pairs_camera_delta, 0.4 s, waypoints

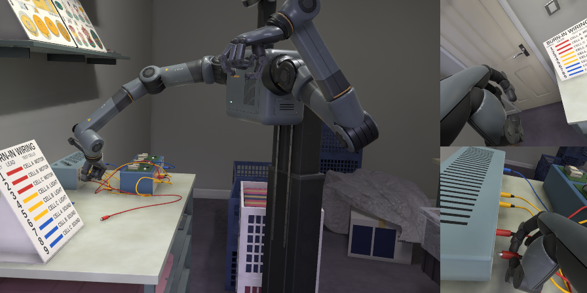R -540 142 1876, -42 88 21, 36 -5 93, 0, tips 17 34 108, 25 54 109, 6 45 63, -14 43 57. L 45 -158 1068, -23 97 8, 91 18 38, 10, tips 18 -28 107, 26 -65 109, 6 -44 75, -13 -40 67. Base. Camera 1307, 4 -99 -16

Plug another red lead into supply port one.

R: position x=-8 y=+1 z=+0 rotation rx=+0.2 ry=+0.7 rz=+0.2 thumb thumb_x=+3 thumb_y=+10 thumb_z=-5 index index_x=-1 index_y=-10 index_z=-6 middle middle_x=+0 middle_y=+0 middle_z=+0 ring ring_x=+0 ring_y=-1 ring_z=+0 | L: grip=+1 thumb thumb_x=+0 thumb_y=+0 thumb_z=-1 index index_x=+0 index_y=-1 index_z=+0 middle middle_x=+0 middle_y=+0 middle_z=+0 ring ring_x=+0 ring_y=-1 ring_z=+0 | base forward=+0 left=+0 turn_left=+0.0
